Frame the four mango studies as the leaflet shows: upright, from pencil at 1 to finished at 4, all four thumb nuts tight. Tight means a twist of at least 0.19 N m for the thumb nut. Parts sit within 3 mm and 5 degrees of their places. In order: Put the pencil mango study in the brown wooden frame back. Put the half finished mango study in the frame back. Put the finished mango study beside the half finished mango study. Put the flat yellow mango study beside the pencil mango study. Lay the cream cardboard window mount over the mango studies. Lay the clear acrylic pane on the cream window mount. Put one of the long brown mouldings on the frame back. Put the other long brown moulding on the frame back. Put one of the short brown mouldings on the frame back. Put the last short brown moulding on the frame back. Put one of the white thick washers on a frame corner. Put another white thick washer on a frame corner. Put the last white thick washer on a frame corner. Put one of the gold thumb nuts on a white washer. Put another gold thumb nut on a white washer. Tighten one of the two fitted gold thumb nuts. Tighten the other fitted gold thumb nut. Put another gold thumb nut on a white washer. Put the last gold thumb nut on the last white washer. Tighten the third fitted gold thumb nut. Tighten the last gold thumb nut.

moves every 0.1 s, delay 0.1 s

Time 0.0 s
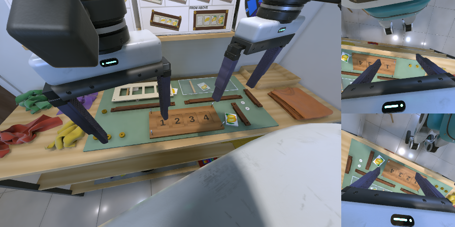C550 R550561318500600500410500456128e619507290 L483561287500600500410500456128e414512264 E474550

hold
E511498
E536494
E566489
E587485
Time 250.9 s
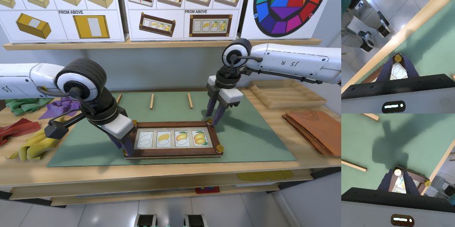C546 R547597333500600500526500403039e607528288 L463597298500600500414500551040e390528282 E500546

R516478485 L485478484
R523479477 L477480476
R528481473 L473482472
R526485475 L475485474
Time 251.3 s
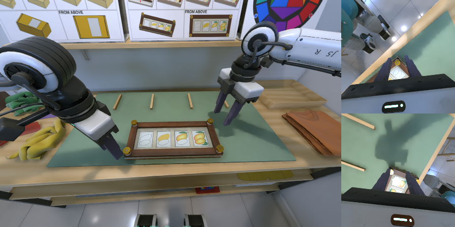C546 R554588325500600501526501403060e613525282 L456588290500600501414500551058e384525275 E500546

R519489481 L482490480
R512494489 L489494488
R505498496
hold
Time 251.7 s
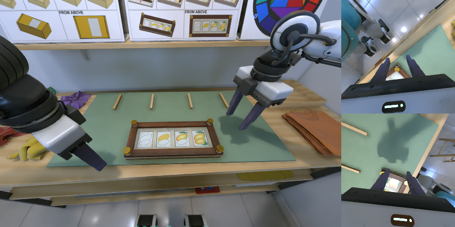C546 R562584318500600501526501403060e621525273 L449584283500600501414500551060e376525264 E500546

hold
L500500500
hold
hold
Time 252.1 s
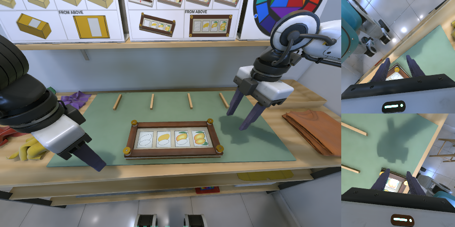C546 R562584318500600500526500403060e621525273 L449584283500600500414500551060e376525264 E500546

hold
hold
hold
hold
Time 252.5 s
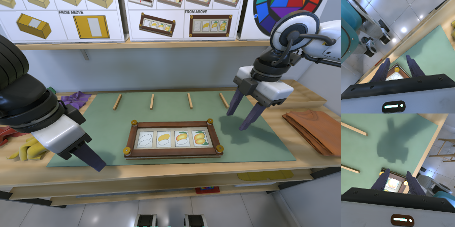C546 R562584318500600500526500403060e621525273 L449584283500600500414500551060e376525264 E500546

hold
hold
hold
hold
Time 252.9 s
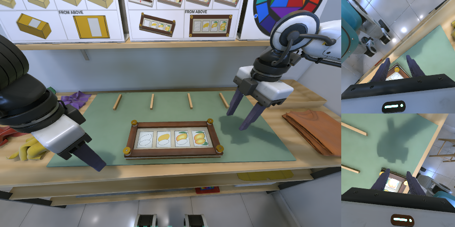C546 R562584318500600500526500403060e621525273 L449584283500600500414500551060e376525264 E500546

done
